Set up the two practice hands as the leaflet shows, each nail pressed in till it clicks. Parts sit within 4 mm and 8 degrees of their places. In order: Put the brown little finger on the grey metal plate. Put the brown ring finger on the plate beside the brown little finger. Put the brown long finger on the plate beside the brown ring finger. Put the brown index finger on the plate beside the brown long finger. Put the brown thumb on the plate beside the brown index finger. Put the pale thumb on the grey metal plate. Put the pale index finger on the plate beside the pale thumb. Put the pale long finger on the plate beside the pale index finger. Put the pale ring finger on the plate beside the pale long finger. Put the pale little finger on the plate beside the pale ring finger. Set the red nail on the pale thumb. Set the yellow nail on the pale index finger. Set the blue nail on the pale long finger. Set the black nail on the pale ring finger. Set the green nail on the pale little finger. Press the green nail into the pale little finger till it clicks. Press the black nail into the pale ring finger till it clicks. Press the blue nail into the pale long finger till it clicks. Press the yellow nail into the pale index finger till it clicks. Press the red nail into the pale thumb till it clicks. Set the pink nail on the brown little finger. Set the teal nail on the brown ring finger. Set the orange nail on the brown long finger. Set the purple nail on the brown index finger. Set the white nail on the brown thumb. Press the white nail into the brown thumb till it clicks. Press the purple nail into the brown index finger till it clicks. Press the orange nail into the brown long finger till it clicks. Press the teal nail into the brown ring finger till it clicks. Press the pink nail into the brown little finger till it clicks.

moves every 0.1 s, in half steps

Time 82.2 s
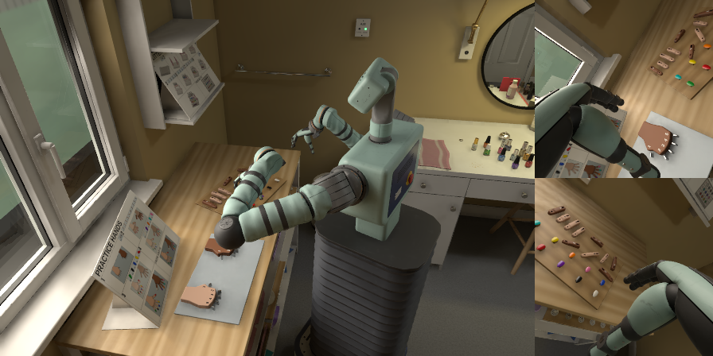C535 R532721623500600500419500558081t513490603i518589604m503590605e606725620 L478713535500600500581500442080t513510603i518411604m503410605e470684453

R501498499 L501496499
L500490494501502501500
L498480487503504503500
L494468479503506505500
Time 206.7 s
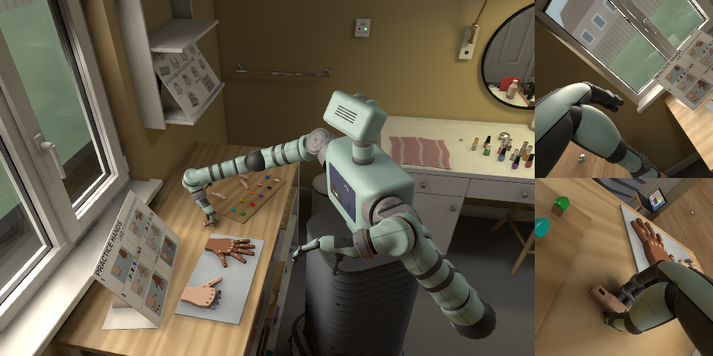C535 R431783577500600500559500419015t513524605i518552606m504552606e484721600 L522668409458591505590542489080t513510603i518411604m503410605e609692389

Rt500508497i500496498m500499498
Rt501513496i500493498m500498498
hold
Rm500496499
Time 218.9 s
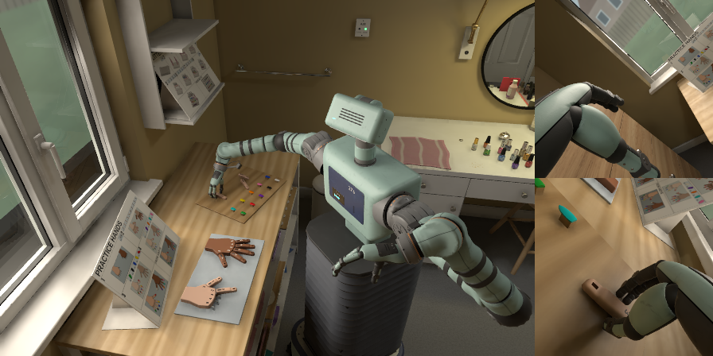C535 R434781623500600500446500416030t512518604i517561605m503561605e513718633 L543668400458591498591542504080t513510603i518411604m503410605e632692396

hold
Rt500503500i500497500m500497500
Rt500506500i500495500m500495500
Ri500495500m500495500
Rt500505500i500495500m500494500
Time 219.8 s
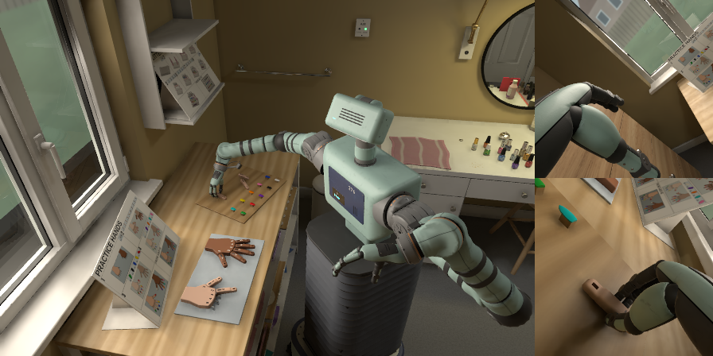C535 R434780623500600500446500416015t512524605i517552606m503552606e513718634 L543668400458591498591542504080t513510603i518411604m503410605e632692396

Rt501509497i500496498m500498498
Rt501514496i500495498m500496498
Rt501512497i500494498
hold
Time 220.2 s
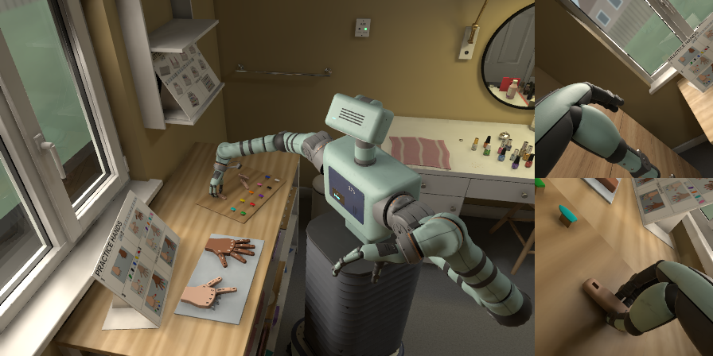C535 R434781623500600500446500416014t513526604i518552605m503552605e513718634 L543668400458591498591542504080t513510603i518411604m503410605e632692396

hold
R501482501
R501466499500498500500
R505454483500496500500
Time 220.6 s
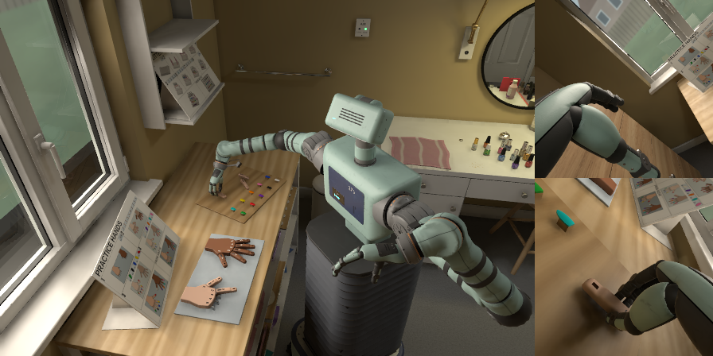C535 R434777623500600500446500416014t513526604i518552605m503552605e514716635 L543668400458591498591542504080t513510603i518411604m503410605e632692396

R508450464500496500500
R512458436500494500500
R514472408500492500500e505476510
R516482397497490500500e496482504
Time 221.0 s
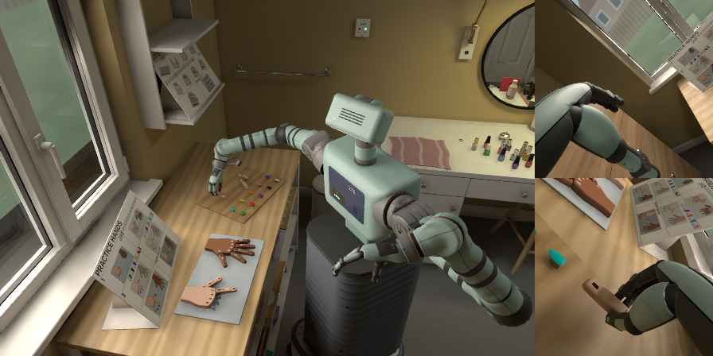C535 R436769609500600501450501413014t513526604i518552605m503552605e516710638 L543668400458591498591542504080t513510603i518411604m503410605e632692396

R516486394497490500500e489492498
R516488394499490499500
R517490393499490499500
R516492391497490500500
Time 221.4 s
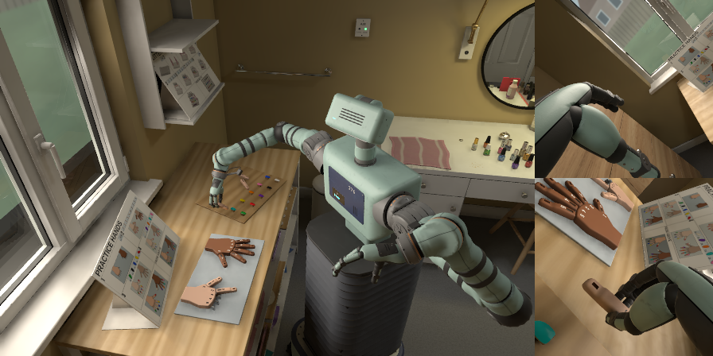C535 R440767585500600501457501410013t513526604i518552605m503552605e512708636 L543668400458591498591542504080t513510603i518411604m503410605e632692396

R515492393497490500500
R516494394499490501500
R516496391499490501500
R516496391497490500500
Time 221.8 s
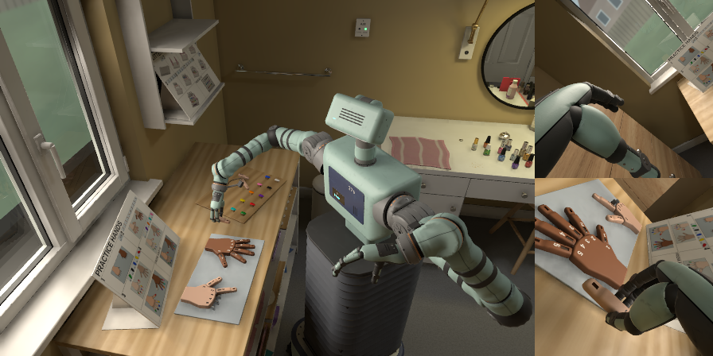C535 R443767561500600500464500407013t513526604i518552605m503552605e503711631 L543668400458591498591542504080t513510603i518411604m503410605e632692396

R517496393499490499500
R516498391500490500500
R516498391499490501500
R516500394497490500500e460548433
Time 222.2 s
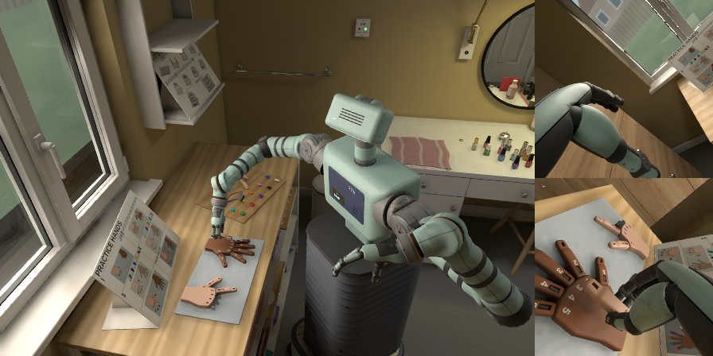C535 R446767537500600500471500404013t513526604i518552605m503552605e492718619 L543668400458591498591542504080t513510603i518411604m503410605e632692396

R516502394497490500500
R516502394499490501500
R516502394499490501500
R516504394500490500500
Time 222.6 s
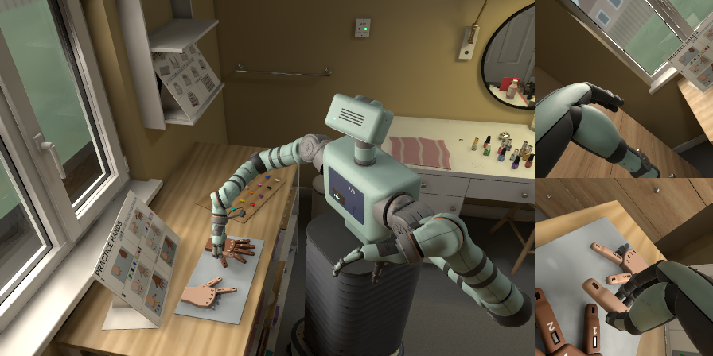C535 R450768513500600500479500402013t513526604i518552605m503552605e484727602 L543668400458591498591542504080t513510603i518411604m503410605e632692396

R518504395500490500500
R516504397499490501500
R515506401499490501500e489522407
R513506413499492501500
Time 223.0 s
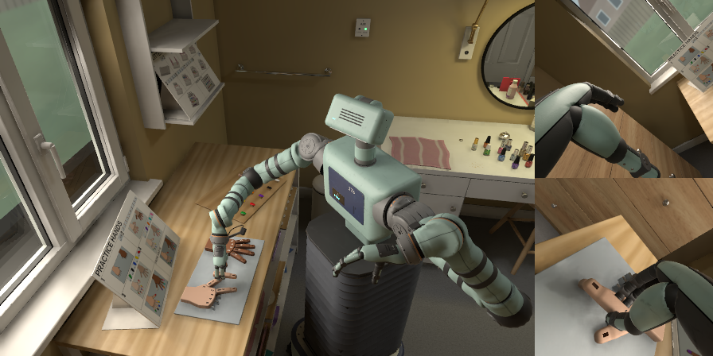C535 R453770490500600501487501401013t513526604i518552605m503552605e479731581 L543669400458591498591542504080t513510603i518411604m503410605e632692396

R511504427497494500500
R508502448497496500500
R505500467499496501500
R505500486
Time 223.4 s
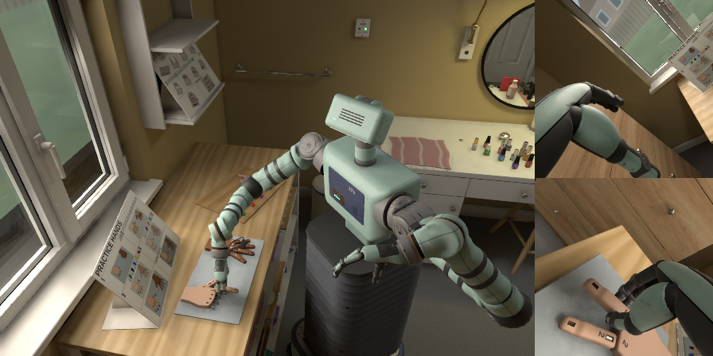C535 R455772476500600500491500400013t513526604i518552605m503552605e478732569 L543669400458591498591542504080t513510603i518411604m503410605e632692396

hold
R500496503
hold
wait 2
R502498504
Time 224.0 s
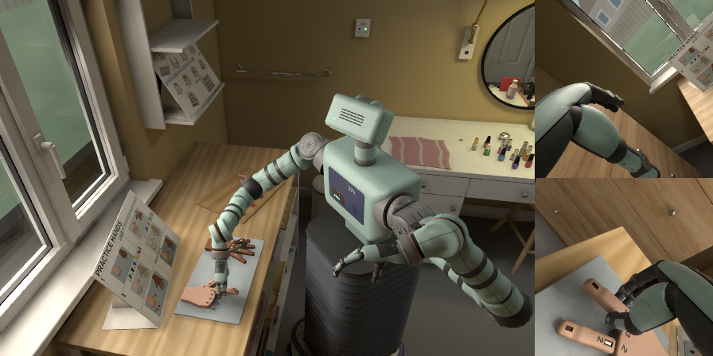C535 R455772476500600500491500400013t513526604i518552605m503552605e478732568 L543669400458591498591542504080t513510603i518411604m503410605e632692396

R500498506
hold
hold
hold
R501504501
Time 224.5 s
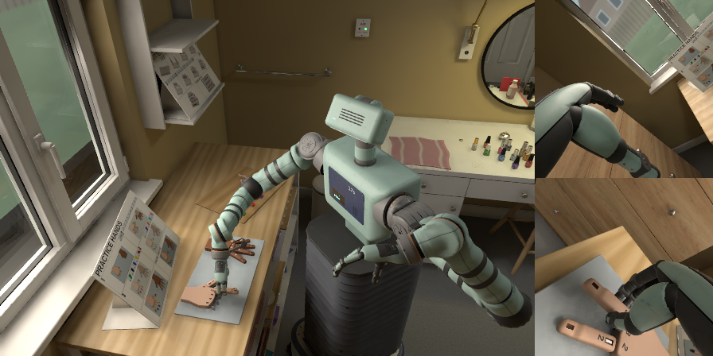C535 R455772476500600500491500400013t513526604i518552605m503552605e478732569 L543669400458591498591542504080t513510603i518411604m503410605e632692396

R504510501
R504512501500498500500
R501514501
R500514503
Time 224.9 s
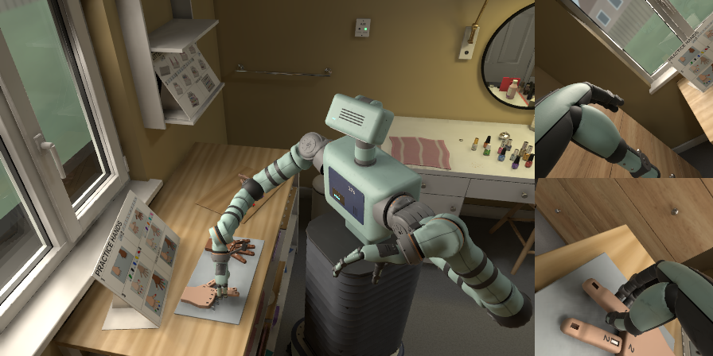C535 R455775476500600500492500400013t513526604i518552605m503552605e479734568 L543669400458591498591542504080t513510603i518411604m503410605e632692396

R501514501
R501510501500502500500
R500506503500504500500
R500506503500506500500
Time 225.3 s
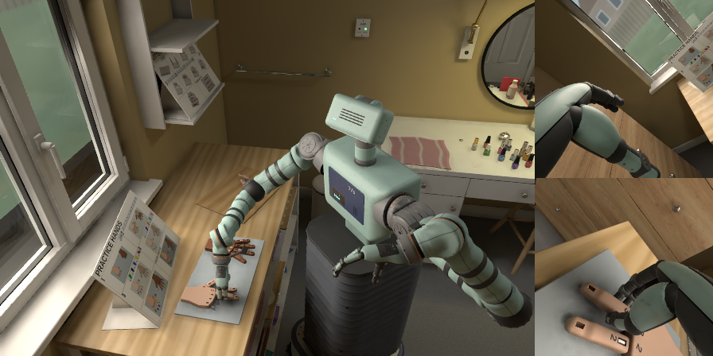C535 R455778476500600500490500400013t513526604i518552605m503552605e480735568 L543669400458591498591542504080t513510603i518411604m503410605e632692396

R501506501499506499500
R500508503499504499500
R499510501500504500500
hold
